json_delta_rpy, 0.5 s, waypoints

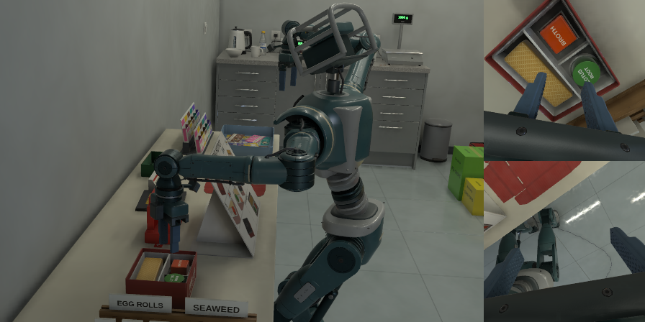R 286 -303 394, 0 0 -100, 0 -100 0, 110. L 249 614 137, 0 1 -100, -87 49 0, 45. Base. Camera -429 1726 774, 38 -87 -31, -91 -41 4

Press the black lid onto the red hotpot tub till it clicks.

{"right": {"position": {"x": 0.2, "y": 0.0, "z": -0.1}}, "left": {"position": {"x": 137.6, "y": -138.1, "z": 51.2}, "rotation": {"roll": -0.1, "pitch": 0.2, "yaw": 16.8}, "grip": 0.35}, "base": {"forward": -0.1, "left": 0.1, "turn_left": 0.0}}
